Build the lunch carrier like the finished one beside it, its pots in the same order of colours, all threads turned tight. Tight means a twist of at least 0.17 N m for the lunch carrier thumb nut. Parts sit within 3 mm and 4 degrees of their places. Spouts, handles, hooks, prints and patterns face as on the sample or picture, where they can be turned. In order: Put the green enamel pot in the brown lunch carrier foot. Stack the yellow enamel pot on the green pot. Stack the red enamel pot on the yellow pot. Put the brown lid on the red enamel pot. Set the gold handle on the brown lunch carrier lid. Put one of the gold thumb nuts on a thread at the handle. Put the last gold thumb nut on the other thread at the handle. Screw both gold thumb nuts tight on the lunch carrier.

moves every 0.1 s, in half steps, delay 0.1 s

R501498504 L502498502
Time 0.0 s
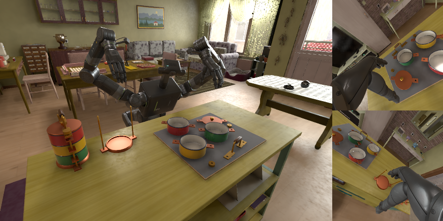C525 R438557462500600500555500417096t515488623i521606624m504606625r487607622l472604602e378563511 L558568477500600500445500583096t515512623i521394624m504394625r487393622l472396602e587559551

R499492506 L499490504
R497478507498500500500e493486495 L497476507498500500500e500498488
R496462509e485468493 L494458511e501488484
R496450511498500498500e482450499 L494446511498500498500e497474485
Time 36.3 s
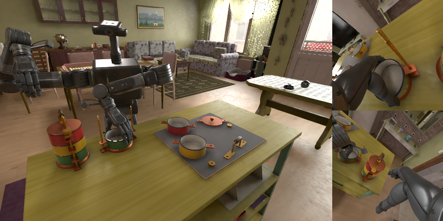C525 R363559416500600500556500417096t515488623i521606624m504606625r487607622l472604602e297563459 L441616415499600499420499560096t516518620i522383618m505387623r488391621l471394601e493551460

L502496502t498502499i500498499m500497498r500497498l500496498
Lt501508495i500491493m500490492r500492494l500490492
Lt500512492i500489491m500489491r500488492l499488489
Lt499509494i499493494r500490493
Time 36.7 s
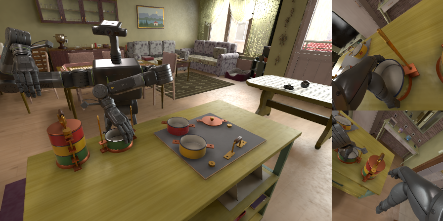C525 R363559416500600500556500417096t515488623i521606624m504606625r487607622l472604602e297563459 L441616415499600499420499560096t515522618i522380615m505382619r488387618l472388597e494551460

Lt499505496i499499499m500497497r500492494
Lt500501499i500502502
Li500502502r500497498
hold
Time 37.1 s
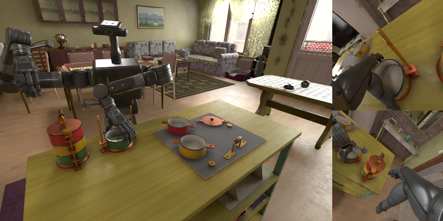C525 R363559416500600500556500417096t515488623i521606624m504606625r487607622l472604602e297563459 L441616415498600499420499560096t515532611i521374610m505374612r487375609l470378588e494551460

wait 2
L502496502
hold
L502494502
L502488502
L502476502
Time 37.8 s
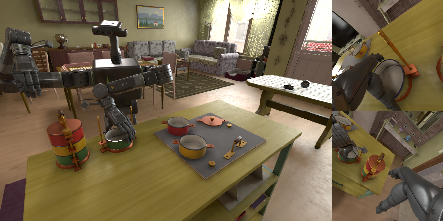C525 R363559416500600500556500417096t515488623i521606624m504606625r487607622l472604602e297563459 L441616415498600499420499560096t515532611i521375611m505374612r487374609l470378588e494551460

L502456502
L506430501500502500500
L512406500500504500500
L522392500500508500500e517430528
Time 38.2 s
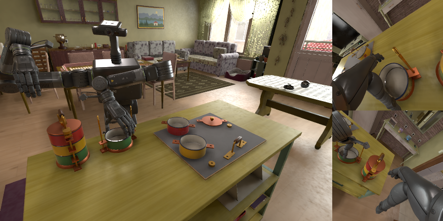C525 R363559416500600500556500417096t515488623i521606624m504606625r487607622l472604602e297563459 L442605415498600499420499561096t515532611i521375611m505374612r487374609l470378588e494547461

L533390498500512500500e521416541
L547394497498518500500e538430546
L566412494500524500500e561462546
L587428490500530500500
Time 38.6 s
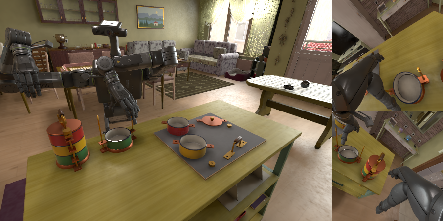C525 R363559416500600500556500417096t515488623i521606624m504606625r487607622l472604602e297563459 L449584414499600499427500568096t515532611i521375611m505374612r487374609l470378588e500533468

L600452488500536500500
L604478489500538500500
L606500489500538500500
L606516487498540498500
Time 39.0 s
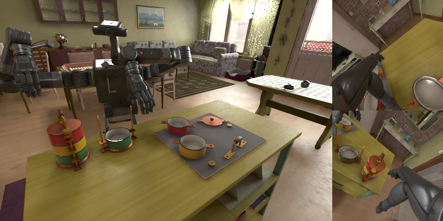C525 R363559416500600500556500417096t515488623i521606624m504606625r487607622l472604602e297563458 L470576411498600500446499584096t515532611i521375611m505374612r487374609l470378588e518533479

L606528487498540498500
L606538487500540500500
L606542487500538500500
L606546489498538500500
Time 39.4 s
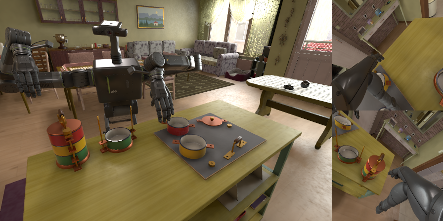C525 R363559416500600500556500417096t515488623i521606624m504606625r487607622l472604602e297563459 L491582408499600500472499596096t515532611i521375611m505374612r487374609l470378588e535543490

L604546489498538498500
L604546489498538498500e531544538
L602546487498538500500e523536531
L604548487498538500500e517542519
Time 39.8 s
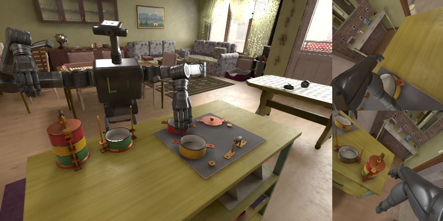C525 R363559416500600500556500417096t515488623i521606624m504606625r487607622l472604602e296563459 L513592405499600500499500600096t515532611i521375611m505374612r487374609l470378588e544554500

L587556492498532498500e511542508
L556568496500520498500e507538507
L523566498500510500500
L506556501
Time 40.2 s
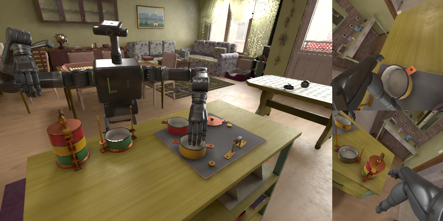C525 R363559416500600500556500417096t515488623i521606624m504606625r487607622l472604602e297563459 L528605403499600500518500598096t515532611i521375611m505374612r487374609l470378588e547562503

L500536502
L500516502
L500504502
hold
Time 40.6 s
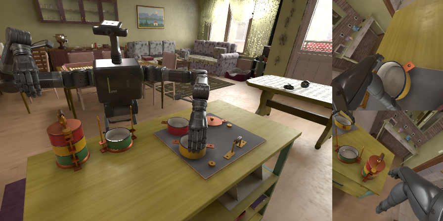C525 R363559416500600500556500417096t515488623i521606624m504606625r487607622l472604602e296563459 L528612403499600500519500598096t515532611i521375611m505374612r487374609l470378588e547566503

hold
hold
L500506502t500495504i500504504m499505504r500505504l501505505
L500516502
L502520502i500505504m500505504r500505504l501504504
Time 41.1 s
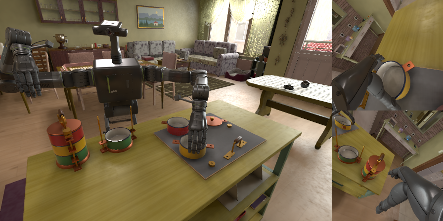C525 R363559416500600500556500417096t515488623i521606624m504606625r487607622l472604602e296563459 L528613403499600500519500598096t515529613i521377613m504377614r487377611l471381591e547566503

L502516502t500498501i500507505m500505504r500505504l501504503
Li500507504m500505503r500505504l501504504
L500502502t500498500i500507504m500505503r500506504l500504503
Lt500503498i500501501m500505504r500506504l500504504
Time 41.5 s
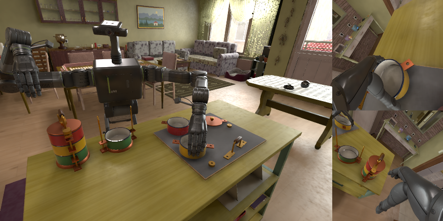C525 R363559416500600500556500417096t515488623i521606624m504606625r487607622l472604602e297563459 L528616403499600500519500598096t515526615i521384618m504383619r488383616l472386595e547568503

L500500502500500498500m500504503r500506503l500504503
Lm500505503r500506503l500505504
Li500501500m500506503r500506503l500505503
Lm500505503r500505502l500504503
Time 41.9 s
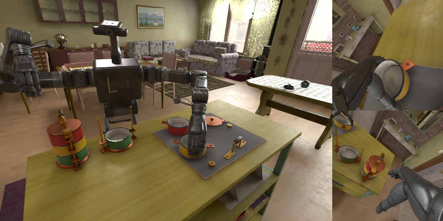C525 R363559416500600500556500417096t515488623i521606624m504606625r487607622l472604602e297563459 L528616403500600500519500598096t515529613i521384619m504389623r488391620l472392600e547568503

Lt500499501i500504502m500500499r500502501l500503502
Lt500490505i500508504m500502500
Lt500481508i500513504m500505500
Lt501476509i500516505m500509501
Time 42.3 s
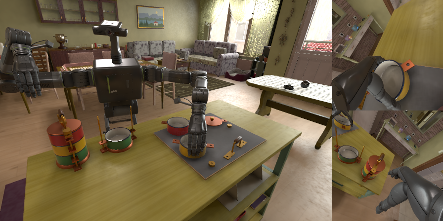C525 R363559416500600500556500417096t515488623i521606624m504606625r487607622l472604602e297563459 L528616403500600500519500598096t515525616i521387620m504390623r488393622l472396602e547568503

Lt500481506m500510501r500506501
Lt499484505i499516505m500511502r500507502
L500500502t498485504
Lt497486504
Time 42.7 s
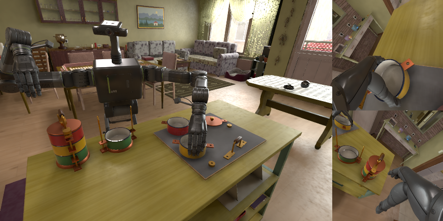C525 R363559416500600500556500417096t515488623i521606624m504606625r487607622l472604602e297563459 L528616403500600501519499598096t517519619i521387620m503390624r487393622l472396602e547568503

L500498502
L498486502t496487503m501512501r501507502
L493470503498498502500
L479446504498492502500
L460428509498486500500t494488503i499517505m501512502e498462500
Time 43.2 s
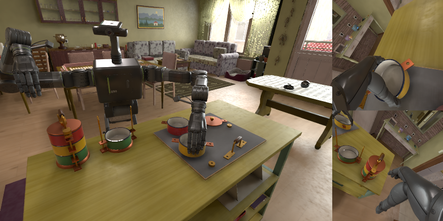C525 R363559416500600500556500417096t515488623i521606624m504606625r487607622l472604602e297563459 L527613403500600500518500598096t517519619i521387620m504390623r487393622l472396602e547567503

L431424511498480500500e493452493
L412430514500474500500
L402434514500472500500t494489502r501508502
L402434514500470500500
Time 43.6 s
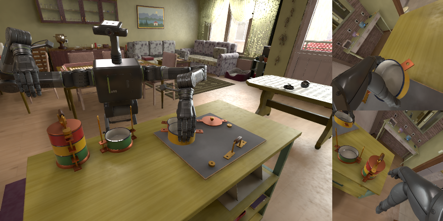C525 R363559416500600500556500417096t515488623i521606624m504606625r487607622l472604602e296563459 L513599405500600500503500600096t516520619i521388620m504390624r487393622l472396602e546559502

L401434516500470500500
L401432516500470500500e459442456
L401432516500470500500t495491502i499517505m501513501r501508502
L401432516500470502500
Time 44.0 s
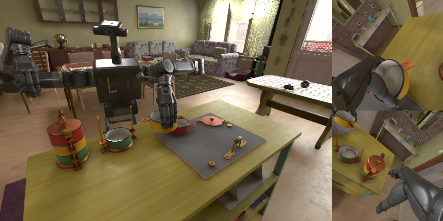C525 R363559416500600500556500417096t515488623i521606624m504606625r487607622l472604602e297563459 L492586408501600499481501598096t515520619i521389620m504390624r488393622l472396602e540549494

L401434516500470502500
L403434517500470500500
L403434517502470500500e413434453
L403434517502470500500
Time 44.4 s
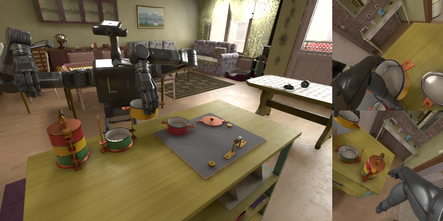C525 R363559416500600500556500417096t515488623i521606624m504606625r487607622l472604602e297563459 L472573411501600499461501592096t514521618i521389621m504391624r488394622l472396602e527537484

L401442516500470500500
L403456517500470500500t497490503m501512502r501508502
L414482514500474502500e409466473
L428512513500478502500e421468485
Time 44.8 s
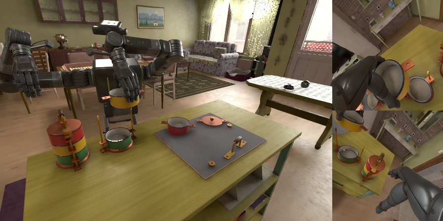C525 R363559416500600500556500417096t515488623i521606624m504606625r487607622l472604602e297563459 L452562414500600500442500581096t515521618i521390621m504391624r488394622l472396602e507526476

L449548511500484500500e444488485
L466568508500488500500e463510479
L483568505
L493550503
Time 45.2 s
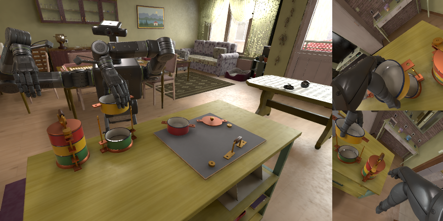C525 R363559416500600500556500417096t515488623i521606624m504606625r487607622l472604602e297563458 L442573415500600500433500574096t515521618i521390621m504391624r488394622l472396602e495523472

L499528504
L501510504
hold
L502496502
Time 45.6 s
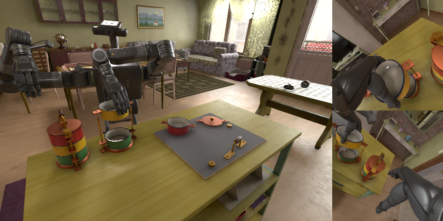C525 R363559416500600500556500417096t515488623i521606624m504606625r487607622l472604602e297563458 L441579415500600500433500574096t515521618i521390621m504391624r488394622l472396602e495526470

hold
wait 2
L504502501
L506508499
L506512499
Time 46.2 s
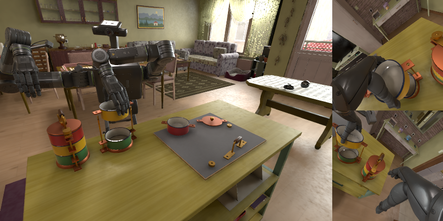C525 R363559416500600500556500417096t515488623i521606624m504606625r487607622l472604602e297563459 L441580415500600500433500574096t515521618i521390621m504391624r488394622l472396602e495526470

L504512501
L502510502t498489503r501508502
L501510504
hold
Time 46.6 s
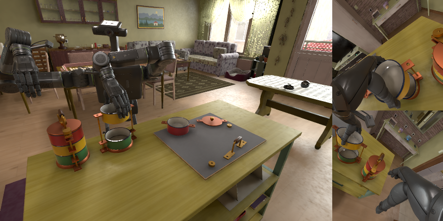C525 R363559416500600500556500417096t515488623i521606624m504606625r487607622l472604602e297563459 L442582415500600500433500574096t516521618i521390621m504391624r488395622l472396602e496528469

L502502502
hold
hold
hold
L501504504500500498500
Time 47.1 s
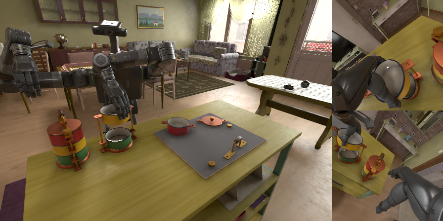C525 R363559416500600500556500417096t515488623i521606624m504606625r487607622l472604602e297563459 L442584415500600500433500574096t517521618i521390621m504392624r488395622l472396602e496529469

L501516504t495489503i499515504
L502536502
L502550502
L502560502500502500500e496522487
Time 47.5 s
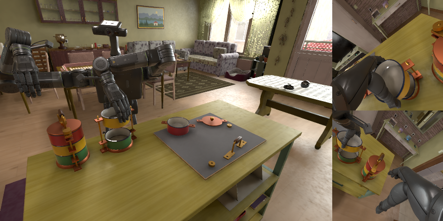C525 R363559416500600500556500417096t515488623i521606624m504606625r487607622l472604602e297563459 L442589415501600500433500574096t516521618i521390621m504392624r488395622l472396602e496530468

L499562504
L501552504
L501540504
L502524502
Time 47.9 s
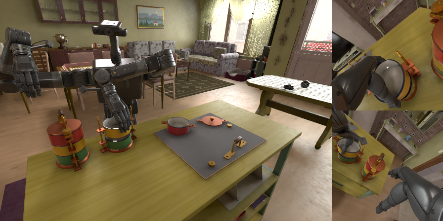C525 R363559416500600500556500417096t515488623i521606624m504606625r487607622l472604602e297563459 L442601415501600500434500575096t516521618i521390621m504392624r488395622l472396602e496536465

L502514502500500500500
L502504502
hold
hold
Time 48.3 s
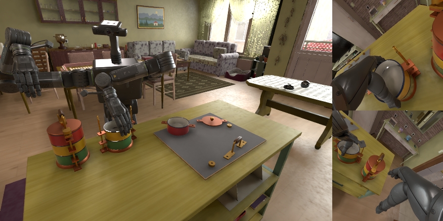C525 R363559416500600500556500417096t515488623i521606624m504606625r487607622l472604602e297563459 L442604415501600501434500575096t516521618i521390621m504392624r488395622l472396602e496538464

Lt501494502i499507502m501506501r501504501
Lt499500500i500500501m500500501r500500501
Lt499501499i500499499m500499499r500499500l500499499
Lt498502499i500500499m500499499r500499499l500498499
Lt497501499i500500499m500498498r500498498l500497498
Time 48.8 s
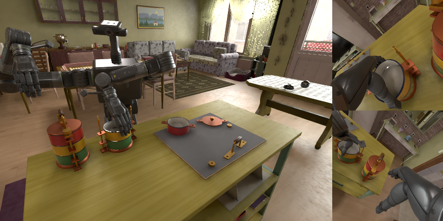C525 R363559416500600500556500417096t515488623i521606624m504606625r487607622l472604602e297563459 L442604415501600501434500575096t517523617i521387620m504390624r488393622l472396602e496538464

Lt501502498i500498498m500497498r500497498l500497498
Lt501507494i500489493m500488491r500491494l500489491
Lt499509492i500487491m500488491r500488492
Lt498506495i500491494m500490493
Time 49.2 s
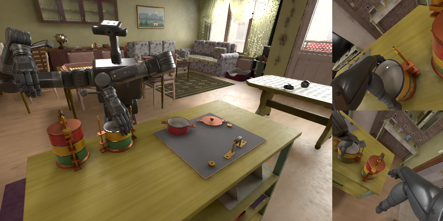C525 R363559416500600500556500417096t515488623i521606624m504606625r487607622l472604602e297563459 L442604415501600501434500575096t517529613i522381615m504382618r488387618l472388597e496538464

Lt498501499i500497499r500491493l499495496
Lr500493495l499495495
hold
Lr500498499
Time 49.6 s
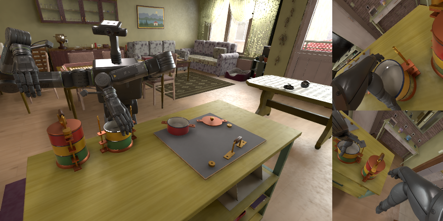C525 R363559416500600500556500417096t515488623i521606624m504606625r487607622l472604602e297563459 L442604415501600501434500575096t515532611i522375612m504375613r488375609l471380589e496538464

L502496502
hold
L500494502
L500488502
L502478502
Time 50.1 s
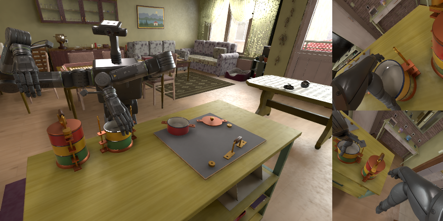C525 R363559416500600500556500417096t515488623i521606624m504606625r487607622l472604602e297563459 L442604415501600501434500575096t515531611i522375612m504375613r488374609l471379588e496538465

L505460505500502500500
L511436506500504500500
L522422512500508500500e523460529
L537424519500514500500
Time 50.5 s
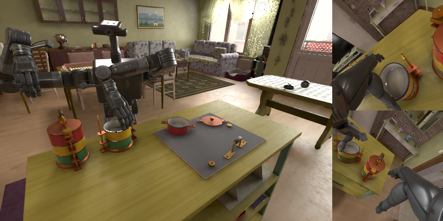C525 R363559416500600500556500417096t515488623i521606624m504606625r487607622l472604602e297563459 L443594415501600501435500576096t515531611i522375612m504375613r488374609l471379588e497534467

L556440529500520500500
L573464534500526500500
L588490541500532500500
L594514544500534500500e609522571
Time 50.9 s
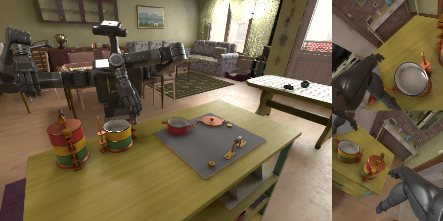C525 R363559416500600500556500417096t515488623i521606624m504606625r487607622l472604602e297563458 L455584421501600500448500585096t515532611i522375612m504375613r488374609l471379588e511529476

L595528544500534502500e607536579
L595536544500534502500e603546589
L594538544500534500500
L594540544500536500500
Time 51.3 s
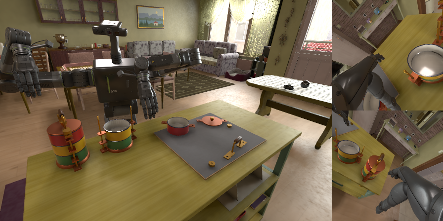C525 R363559416500600500556500417096t515488623i521606624m504606625r487607622l472604602e297563459 L475590429501600500471500596096t515532611i522375612m504375613r488374609l471379588e533536492

L594538542500536500500
L595538544500534500500
L594538544500534500500
L594538544500534500500e534552620
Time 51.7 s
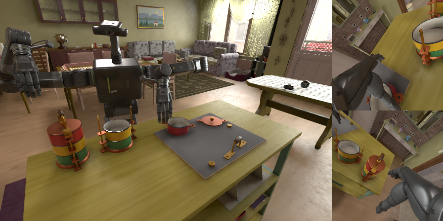C525 R363559416500600500556500417096t515488623i521606624m504606625r487607622l472604602e296563459 L494599438500600500495500600096t515532611i522375612m504375613r488374609l471379588e549549515

L588538541500532500500e519544605
L575536534500528500500e510536585
L554538526500520500500
L532538514500512500500
